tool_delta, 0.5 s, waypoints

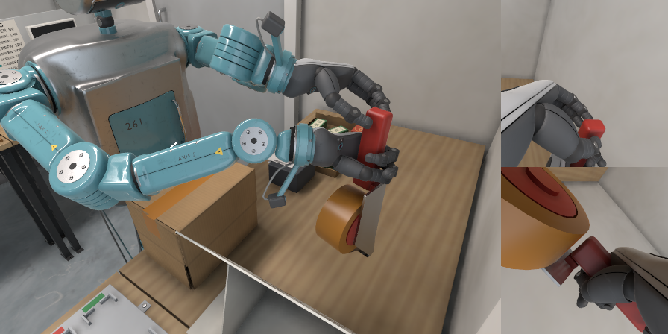R 204 272 360, 73 -1 -68, 67 15 73, 0, tips 36 75 92, 19 31 100, 5 32 70. L 163 208 410, 54 46 -70, -78 -3 -62, 25, tips 16 -28 123, 21 -67 124, 4 -70 125. Base. Camera 645, -4 57 82, 100 6 0

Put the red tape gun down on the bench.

R500500500500500499500t496511486i499495496m500501500 L500501505500500500507t499505502i500496501m500501501 B500500500
